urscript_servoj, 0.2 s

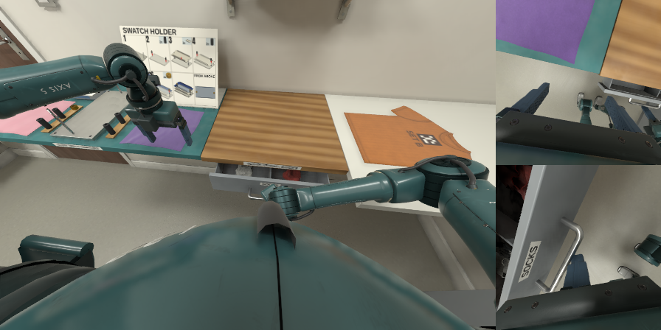R joints 68 24 -108 118 -145 83 -25, 359 -52 750, 39 -1 -92, -70 -64 -30, 0. L joints 95 63 -93 112 -91 87 -131, 440 282 945, 10 0 -100, 0 -100 0, 105. Torso joints 360. Base. Camera 105 9 1282, 62 8 -78, 12 -99 0
servoj([1.1798, 0.4222, -1.8917, 2.0628, -2.5241, 1.4433, -0.4350]) # right
rq_move(255) # right
servoj([1.6648, 1.0978, -1.6295, 1.9569, -1.5957, 1.5146, -2.2858]) # left
rq_move(12) # left
set_torso([0.360])
set_base([0.000, 0.000, 0.0000])

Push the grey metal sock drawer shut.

servoj([1.1985, 0.4147, -1.9024, 2.0030, -2.6169, 1.4210, -0.4436]) # right
rq_move(254) # right
servoj([1.6645, 1.0989, -1.6299, 1.9585, -1.5964, 1.5137, -2.2852]) # left
